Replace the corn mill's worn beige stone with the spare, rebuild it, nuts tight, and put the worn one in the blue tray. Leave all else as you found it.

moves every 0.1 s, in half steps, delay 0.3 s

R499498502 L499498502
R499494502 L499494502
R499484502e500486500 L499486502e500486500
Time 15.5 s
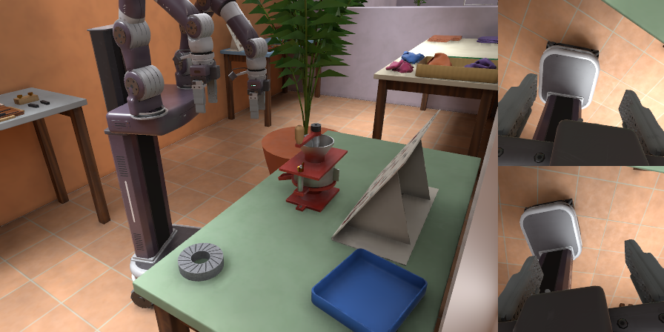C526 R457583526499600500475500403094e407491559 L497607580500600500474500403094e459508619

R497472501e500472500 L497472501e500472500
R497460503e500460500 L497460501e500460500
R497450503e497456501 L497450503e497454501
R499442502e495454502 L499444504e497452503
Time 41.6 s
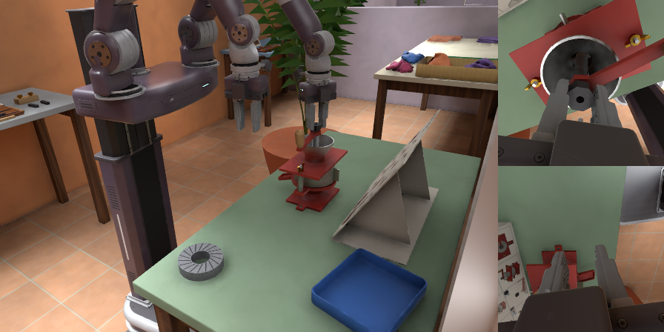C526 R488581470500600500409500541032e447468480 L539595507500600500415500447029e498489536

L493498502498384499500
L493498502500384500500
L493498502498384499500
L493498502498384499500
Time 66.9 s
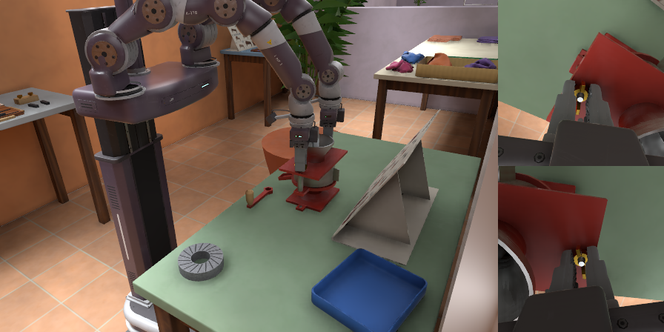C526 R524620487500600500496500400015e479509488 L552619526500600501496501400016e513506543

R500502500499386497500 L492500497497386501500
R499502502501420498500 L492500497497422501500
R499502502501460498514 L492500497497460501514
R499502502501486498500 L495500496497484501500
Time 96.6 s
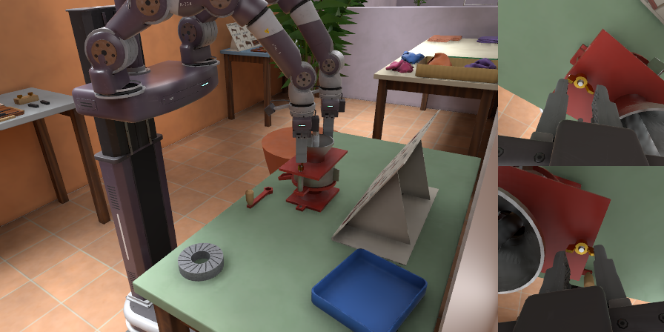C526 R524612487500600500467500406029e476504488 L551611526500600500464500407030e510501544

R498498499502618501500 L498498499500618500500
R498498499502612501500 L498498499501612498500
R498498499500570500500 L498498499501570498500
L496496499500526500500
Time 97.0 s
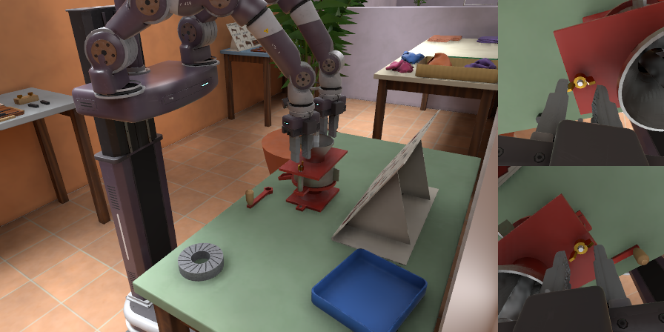C526 R524612487500600500406500467029e476504488 L551611526499600500405500470030e511501544

R497498501501504498500
L497498501
hold
hold
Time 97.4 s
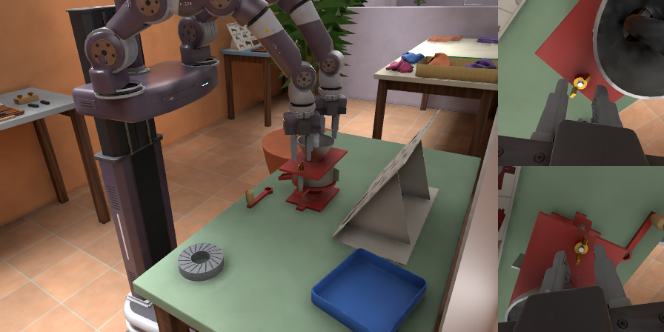C526 R524612487500600500400500498029e476504489 L551611526500600500400500501030e510501544

hold
R498522499500548500500 L498522499500548500500
R496544499500590500500 L498542499500592500500
R496536499500572500500 L498536499500574500500
R498514499500532500471 L498516499499534497471
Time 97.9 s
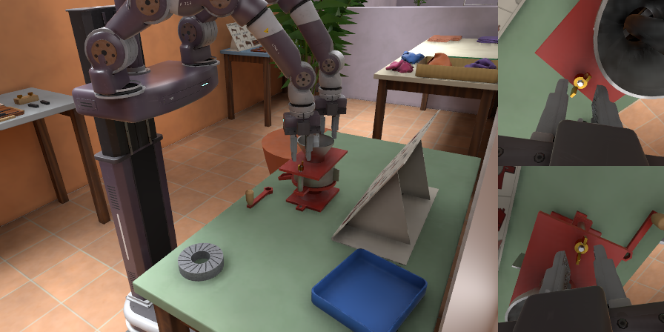C526 R524612487501600500400501502029e477505488 L551612526500600500400500505030e511502544

L496502501499512497500
hold
hold
hold
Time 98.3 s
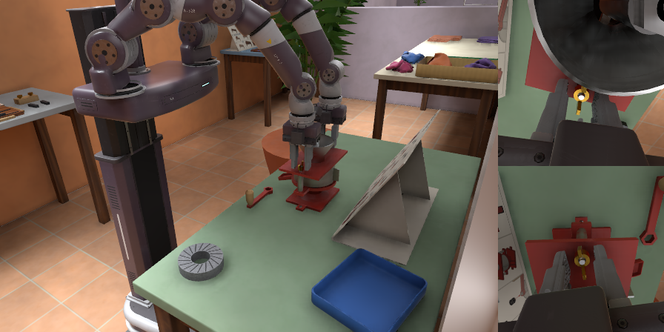C526 R524619487500600500410500544029e478509488 L551619526500600500412500548016e512506543

hold
R497498501500492500500 L498496499500492500500
R497498501500452500500 L498496499500452500500
R497498501500410500500 L498496499500408500500
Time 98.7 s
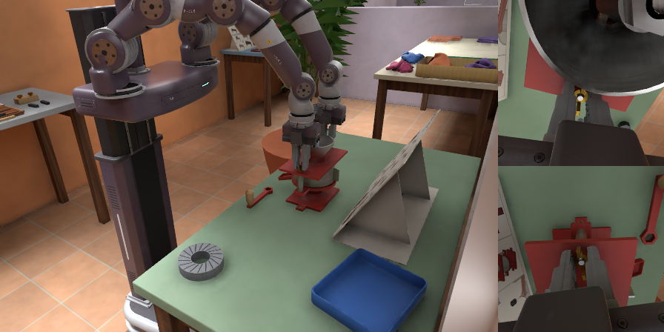C526 R524619487500600500410500544015e478509489 L551619526500600500412500548016e512506543

R497498501500390500500 L498496499500388500500
R497498501500388500500 L498496499500386500500
R497498501500386500500 L496496501500386500500
R497498501500384500500 L496496501500384500500
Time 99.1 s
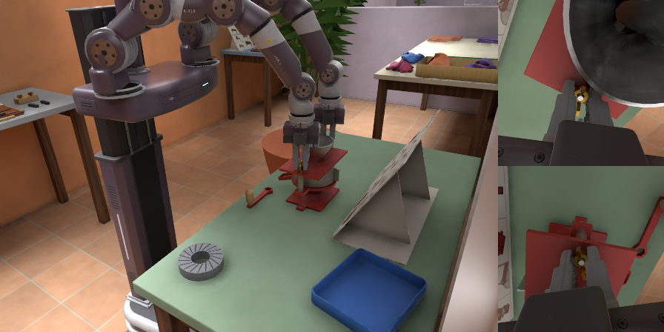C526 R524619487500600500400500500015e478509488 L551619526500600500400500504016e512506543

R497498501498384499500 L496496501500382500500
R497498501498386499500 L496496501500382500500
R497498501500384500500 L496496501500382500500
R497498501500386500500 L496496499500386500500
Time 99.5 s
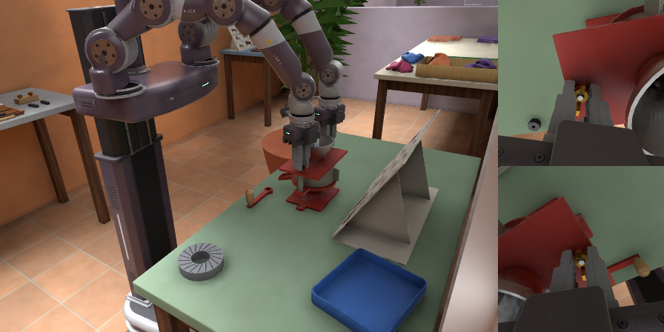C526 R524619487500600500434500425015e478509488 L551619526500600500432500427016e512506543

R497498501498386499500 L496496499500384500500
R497498501498384499500 L496496499498382499500
R497498501498384499500 L496496499498384499500
R497498501498386499500 L496496499500384500500
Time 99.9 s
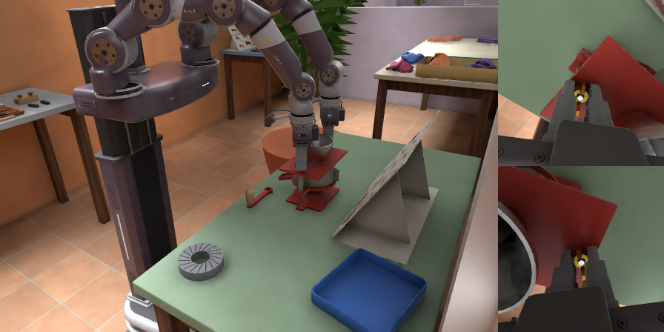C526 R524619487500600500513500401015e478509488 L552619526500600501512501401016e512506543

R497496501498388499500 L496492499500384500500
R497494501499394497500 L496490499498392499500
R496494499501434498500 L496492499498434499500
R498496499500476500500 L496496499500476500500
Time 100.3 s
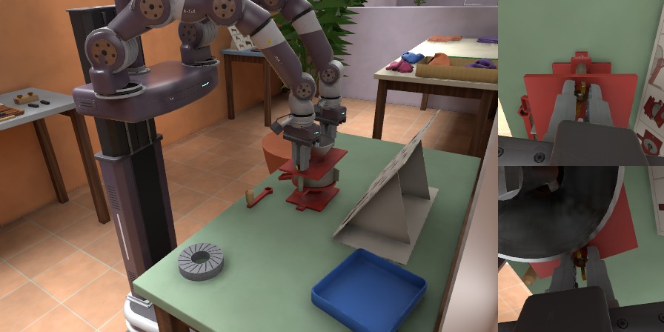C526 R524619487499600500584501446015e478509488 L551618526500600500584501446016e512506544

hold
hold
R496482499 L496484499
R496468499500502500500 L498468499500502500500
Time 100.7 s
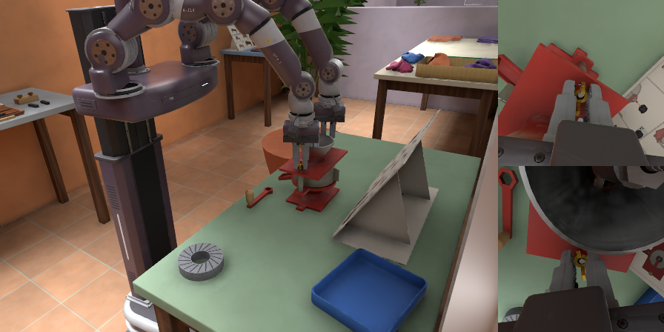C526 R524618487500600500599500483015e478509488 L551617526500600500599500484016e512505544

R492464497500512500500 L499462502500512500500
R489470494500526500500 L503468510500526500500
R484484486500550500500 L510486519500550500500
R479502482500572500500 L514504524500570500500
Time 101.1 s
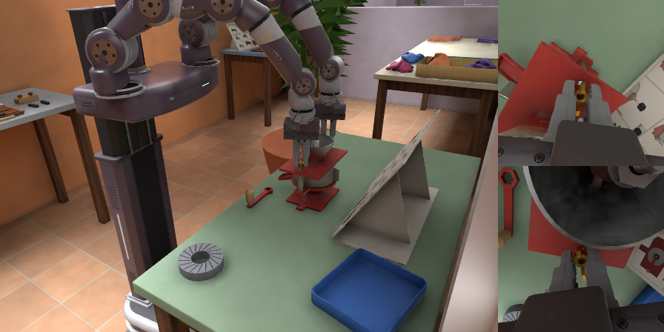C526 R524614487500600500598500481015e476505488 L551613526500600500598500482016e511501544

R478512479500582500500 L518514528500580500500
R478512479500582500500 L519512528500582500500
R476510478500582500500 L517512530500584500500
R476510478500582500500 L516512527501582498500
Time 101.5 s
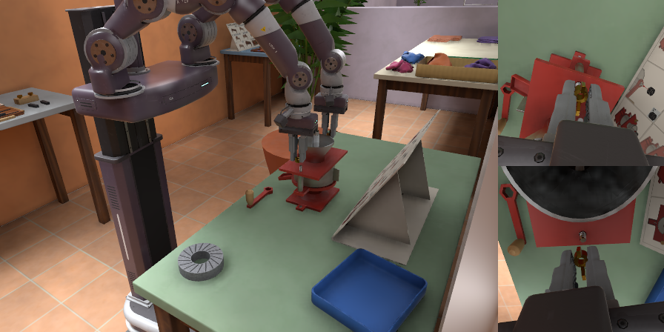C526 R521612484500600500582500443015e475502486 L554612530499600500583500444016e513502548

R473510480500582500500 L515512529501582498500
R474510478500582500500 L517514530500582500500
R476510478500584500500 L518528528500582500500
R476514478500584500500 L518546528500580500500
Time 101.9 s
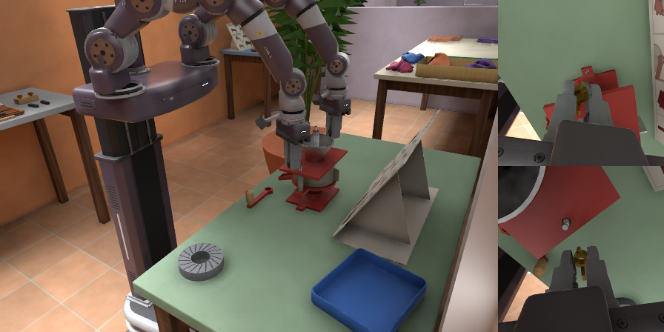C526 R515615479500600499526499403015e474502483 L559616537499600500527500404016e516505551

R476526478500584500500 L513572522503568499500
R477542481500580500500 L509590516501546498500
R479568482499566502500 L504600508501526498500
R486590486498548499500 L499598504
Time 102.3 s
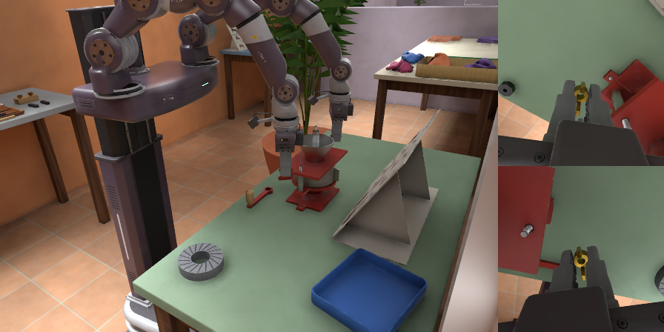C526 R511618475500600499471499404015e473503480 L563623543498600500475500403016e520516554

R492598493498528499500 L498578499499502497500
R494598498 L498560499
R496582501501502498500 L498542499
R497560501 L496530501501500498500
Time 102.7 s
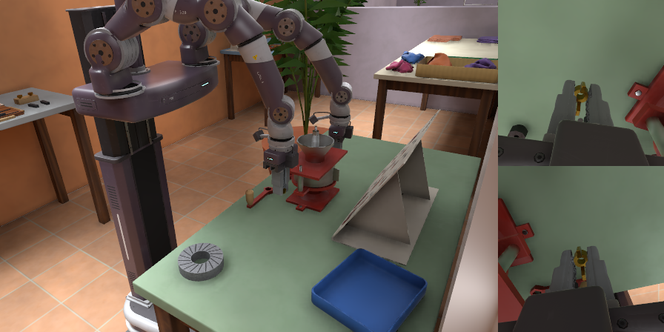C526 R508635472498600499433498426015e477518478 L563644544498600501459500409016e522534554

R498540499 L496514501
R498530499
R498516499
hold
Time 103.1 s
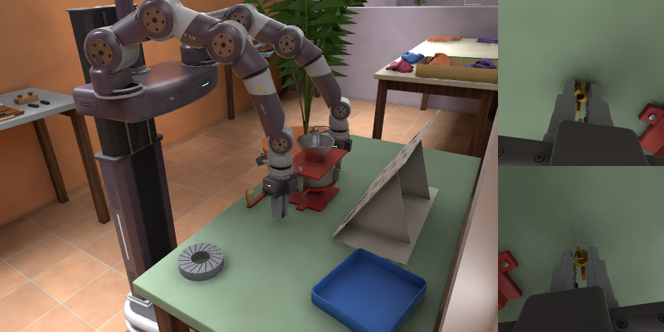C526 R507652472498600499431498428015e478531477 L564653544499600501459500409016e522541554

L498500499
hold
L498500499500500500514
hold
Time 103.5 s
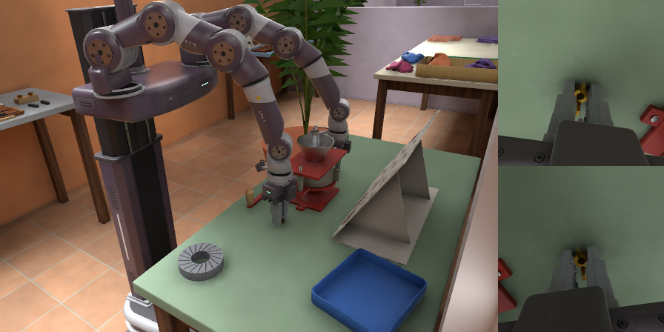C526 R507653471498600499431498428015e478533477 L563653544499600501459500409016e522541554

L498500499
hold
L498494499
L498476499
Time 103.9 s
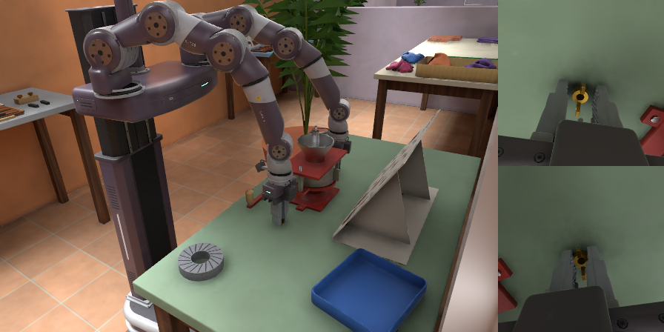C526 R507653471498600499431498428015e478533477 L563654544499600501459500409030e522542554

R498500499501502498514 L498454499
L500426500
R498496499498500499503 L499404497
R497472501 L495394496497498501500
R497444503500500500500 L488394493495496502500
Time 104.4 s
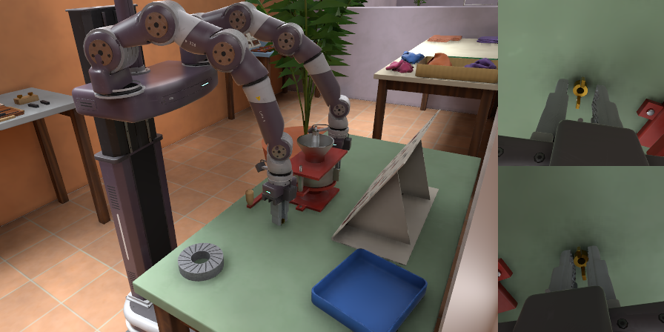C526 R507654471499600500430499428029e478533477 L563647544499600501459500409030e522532554

R496416501502504501500 L478394485492492505500
R494402500503512499500 L468402476484486509500
R490420503501524498500 L459418466478482509500
R488450504503534499500 L454434462475480510500
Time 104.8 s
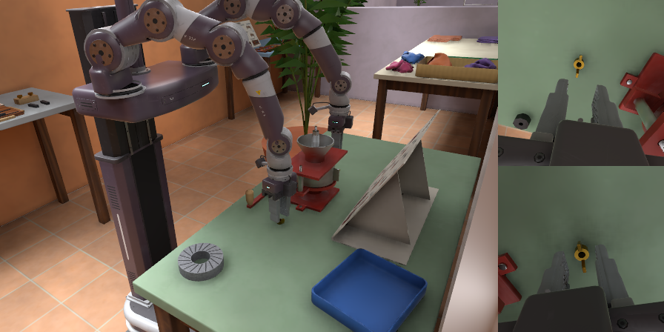C526 R507643472499600499430499429032e478523477 L561623543499600497462497408030e519512555

R487470506503538499500 L451448459473478509500
R488476504503540499500 L454456458471478509500
R487478506503540499500 L451458459469478508500
R487478506501538496500 L451456459470478506500
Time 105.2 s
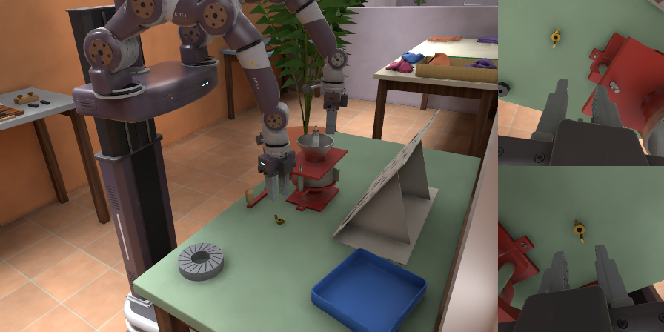C526 R506631472501600500417501444032e474511478 L554609536495598482474481405030e513498557

R488476504501538496500 L453456459469478504500
R486476503501538496500 L455460460471480502500
R486478503501538496500 L467482469478484503500
R488480504501538496500 L480504480485490501500
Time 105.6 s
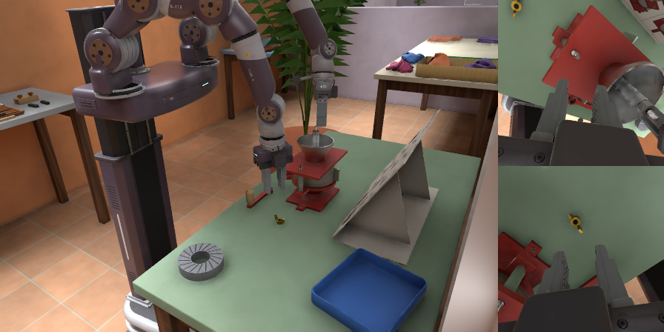C526 R503627474503600501405503470032e472505478 L544600527496592461491461408030e506490560

R490480505501540498500 L491510490
R489482507499536496500
R491488507499524485500
R493492508497512473500 L496496501
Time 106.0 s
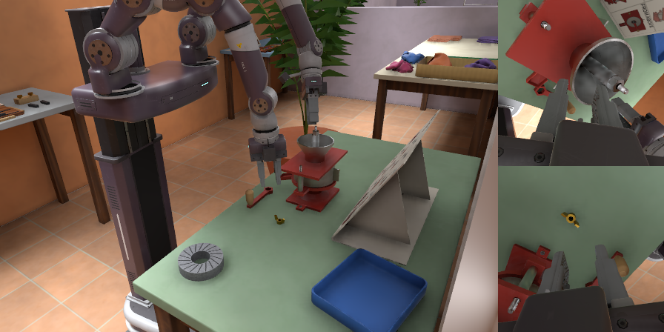C526 R501622474506600500400506499032e470500479 L538598522500586449500449414030e503490560

R495496509495502466500
R496500511495498462500
R499502515495496460500
R500502513495496460500
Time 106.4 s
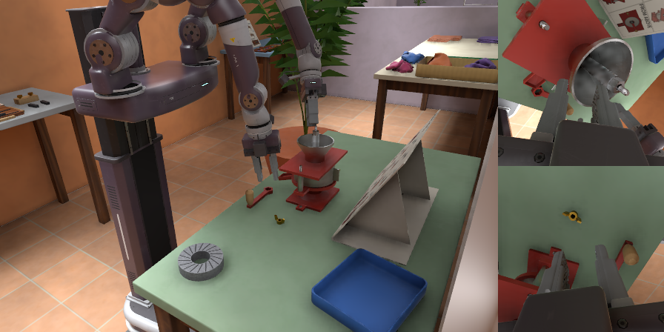C526 R500620476523597497404523514032e466497481 L538598522500585448500448415030e503490560

R497502514495496460500
R495502513495496460500
R496500511495496462500
R498500512495494460500
